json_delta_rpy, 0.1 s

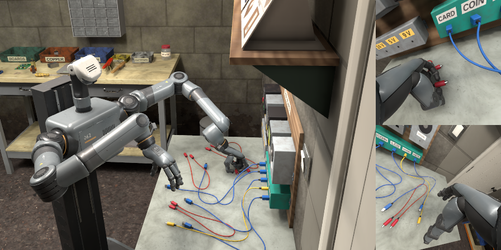R 503 -50 201, 0 0 -100, 100 0 0, 96, tips 17 -13 122, 29 106 123, 6 107 125, -18 107 121. L 559 389 -1, 13 -16 -98, -61 -79 5, 9, tips 18 -28 108, 26 -64 109, 6 -44 75, -13 -40 67. Base. Camera 1256 -959 1002, -52 73 -45, 82 57 -3

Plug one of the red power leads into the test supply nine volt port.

{"left": {"position": {"x": 0.1, "y": 1.2, "z": -0.8}, "rotation": {"roll": 0.0, "pitch": 0.0, "yaw": -1.7}, "grip": 0.10}}
